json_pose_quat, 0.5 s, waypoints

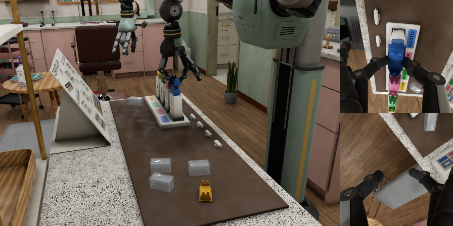R 564 -298 980, 1 0 -100, 59 81 1, 45, tips 0 -32 145, 23 99 132, 0 30 147, -23 103 129. L 464 104 937, -4 0 -100, 100 -2 -4, 17, tips 0 17 144, 23 -81 143, 0 -17 146, -23 -90 139. Base. Camera 757 1137 1231, -24 -90 -37, -96 26 -3
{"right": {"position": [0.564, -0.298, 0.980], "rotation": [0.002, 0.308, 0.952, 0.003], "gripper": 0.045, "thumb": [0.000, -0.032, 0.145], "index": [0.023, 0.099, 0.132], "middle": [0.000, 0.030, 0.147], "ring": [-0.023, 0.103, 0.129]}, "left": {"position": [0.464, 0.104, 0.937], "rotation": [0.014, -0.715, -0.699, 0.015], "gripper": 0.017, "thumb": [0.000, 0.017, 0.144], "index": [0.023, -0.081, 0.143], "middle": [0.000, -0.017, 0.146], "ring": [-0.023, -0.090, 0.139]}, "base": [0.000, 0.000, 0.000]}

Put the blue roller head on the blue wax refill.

{"right": {"thumb": [0.000, -0.033, 0.145], "index": [0.023, 0.104, 0.128]}, "left": {"position": [0.465, 0.104, 0.922], "rotation": [0.022, -0.714, -0.699, 0.022], "gripper": 0.001, "thumb": [0.000, -0.011, 0.129], "index": [0.023, -0.079, 0.144], "middle": [0.000, 0.025, 0.120], "ring": [-0.023, -0.085, 0.142]}}
